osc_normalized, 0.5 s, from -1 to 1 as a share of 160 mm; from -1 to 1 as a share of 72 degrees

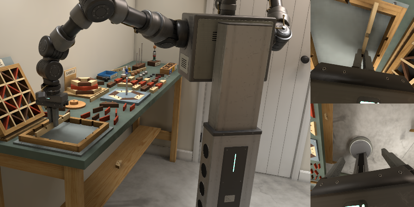R 367 -120 303, 0 0 -100, 0 -100 0, 110. L -69 714 46, 1 -2 -100, 49 87 -1, 7. Base. Camera -1258 596 505, 93 -21 -30, -21 -98 5

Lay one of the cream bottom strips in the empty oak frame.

[0.000, 0.000, 0.000, 0.000, 0.000, 0.000, -1.00, 0.002, -0.006, -0.051, 0.007, 0.008, -0.001, 1.00, 0.000, 0.000, 0.000]
